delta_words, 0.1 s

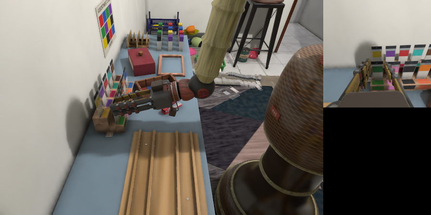R -140 443 531, -96 28 1, 2 1 100, 44. Camera 553, 0 65 76, 100 0 0

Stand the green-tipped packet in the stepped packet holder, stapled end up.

R right 24 up 12 near 1 tipaway 0
